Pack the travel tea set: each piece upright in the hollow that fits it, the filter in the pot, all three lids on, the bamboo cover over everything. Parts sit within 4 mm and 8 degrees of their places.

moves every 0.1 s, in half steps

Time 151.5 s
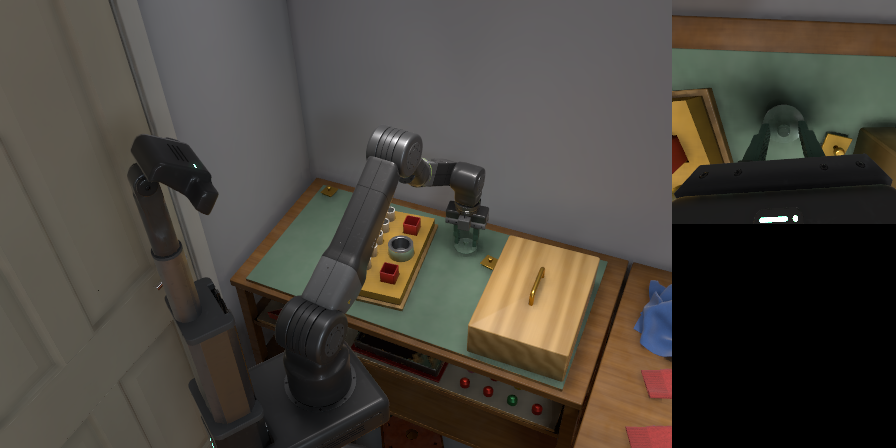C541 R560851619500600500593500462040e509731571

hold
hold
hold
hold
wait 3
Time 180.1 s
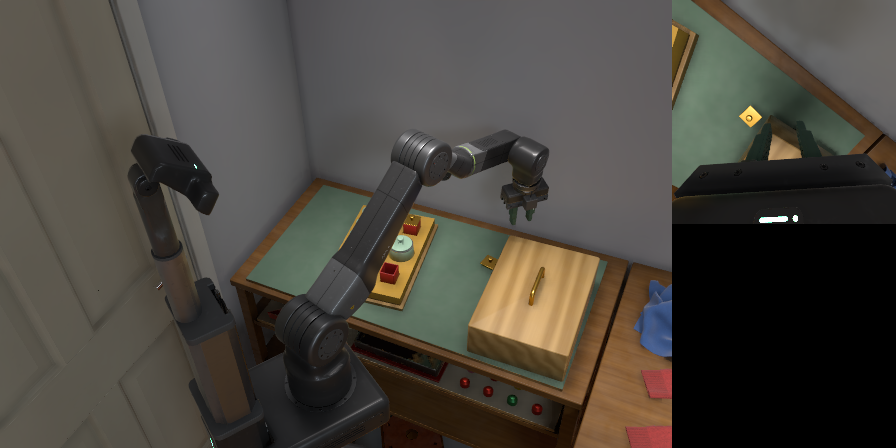C541 R595823608501599512598497518034e522725556

R533508511505536503500
R531512510505536503500
R531520510506536501500
R533532511506536501500
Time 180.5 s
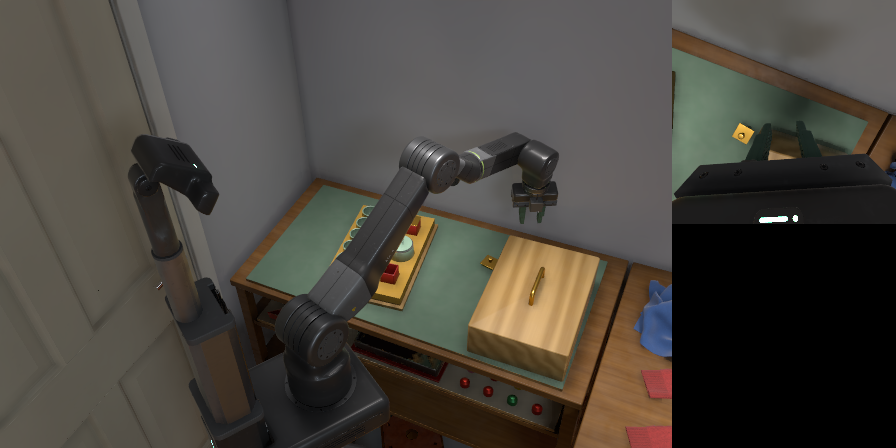C541 R601826610503599515600498493034e527731557

R530546512506534501500
R521564507504526500500
R512572502504516500500
R506558501
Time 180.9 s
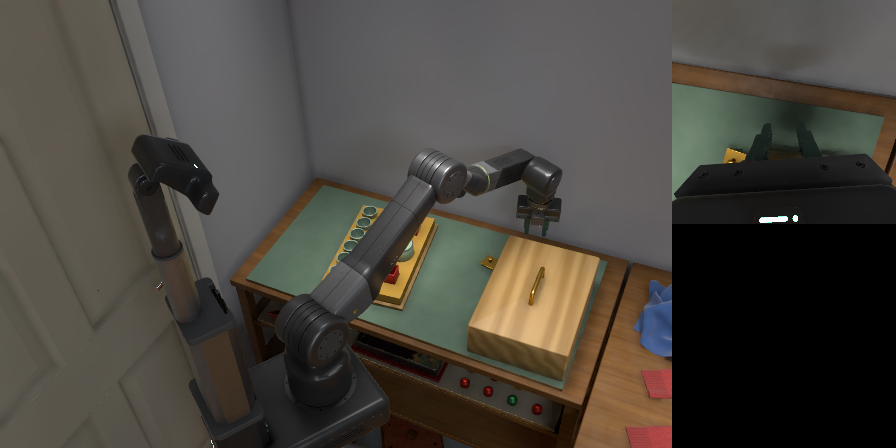C541 R606841612504598517596500473034e531741559

R503534499500502500500
R499516497
R497510496
hold
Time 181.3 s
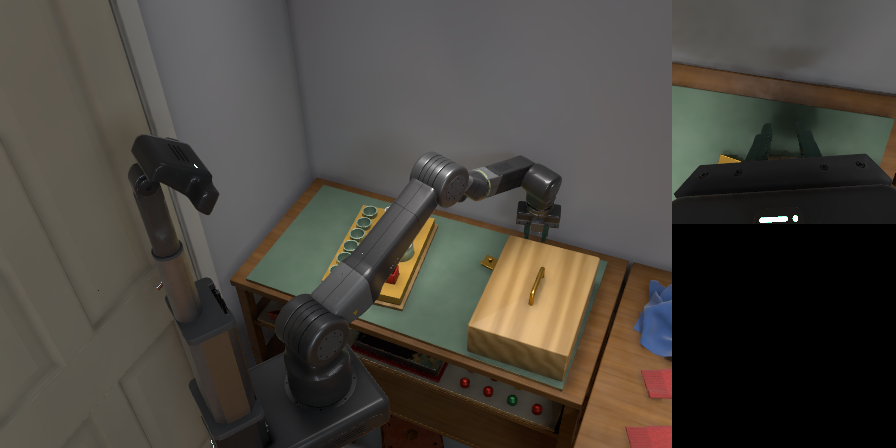C541 R606845612505598517596500473034e532744560

hold
hold
R498470499
R496440498501498498500
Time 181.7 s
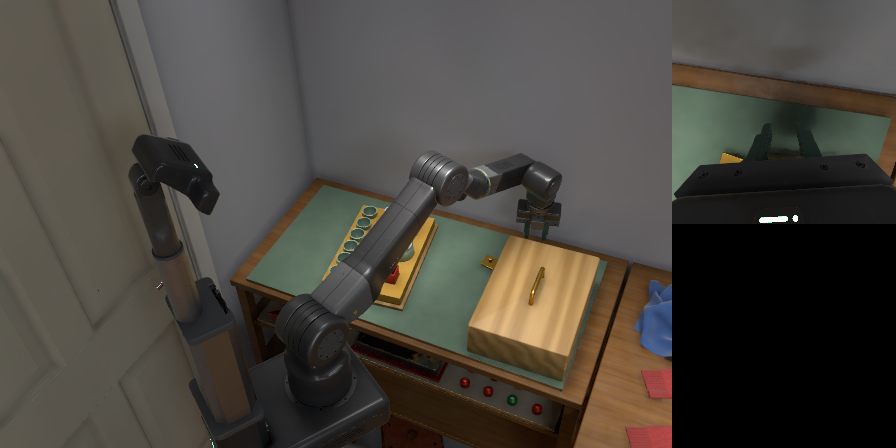C541 R607841612505598517596500473034e532743560

R487420495499486497500
R476420489496476498500
R470438488496470500500
R466458486494464499500
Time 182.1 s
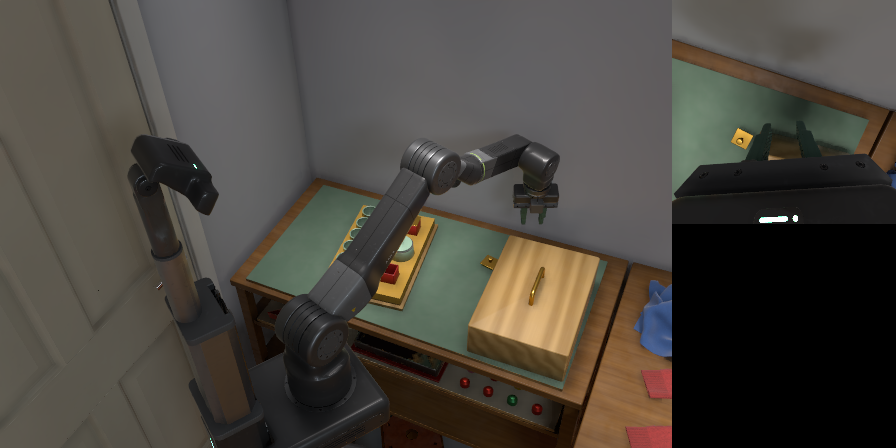C541 R601827610503599516600498491034e527732557

R465476485494462499500
R465482488495464497500
R465488488494464499500
R466490486494464499500
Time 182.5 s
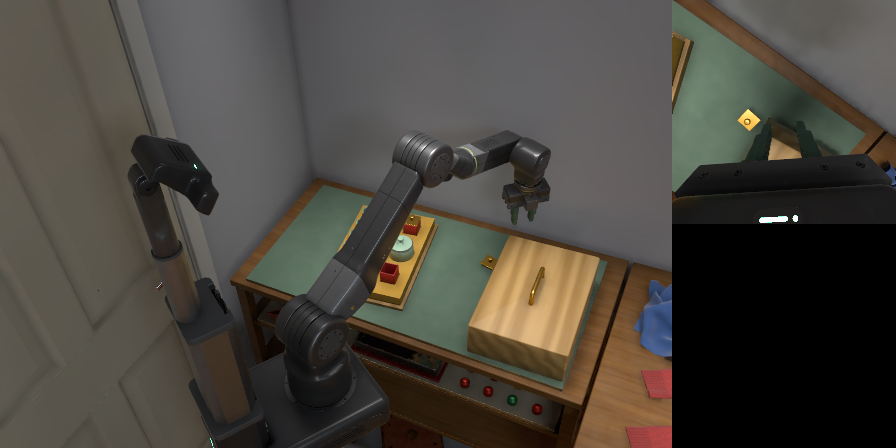C541 R594824608501599512598497520034e523726556

R467494485496464500500
R467496485496464498500
R466500486495464497500
R466502486495464497500
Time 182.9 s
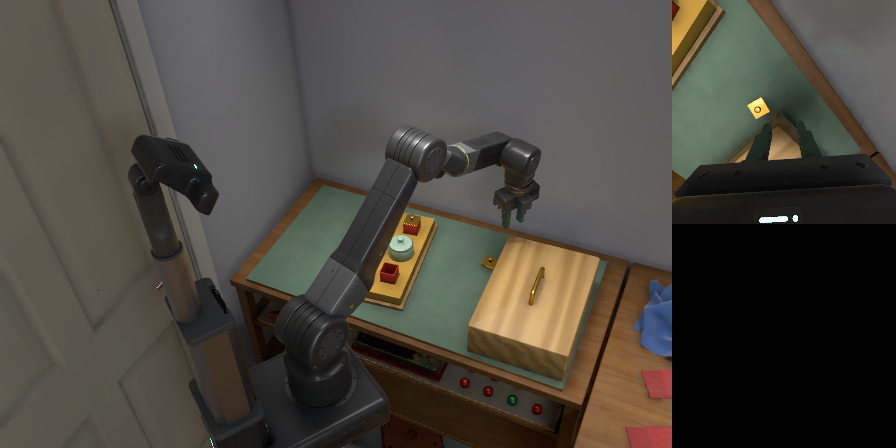C541 R588823606500600509590497542034e520721555

R466506486494464499500
R466508486494464499500
R466512486495464497500
R466520486495464497500
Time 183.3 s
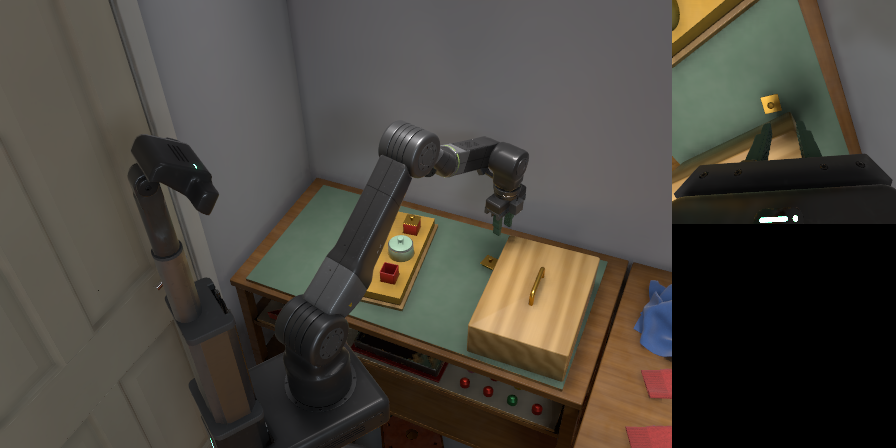C541 R580826603500600504573498568034e516718555

R466534486495464497500
R469548486495466497500
R477564488496476500500
R485572494497486501500
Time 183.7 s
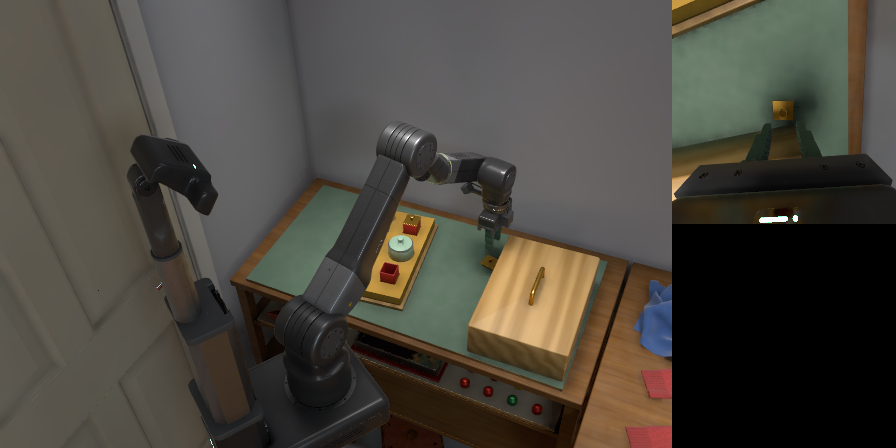C541 R575836601500600500558500582034e515720558

R493558496500494500500
R497534496
R499514497
R498508499
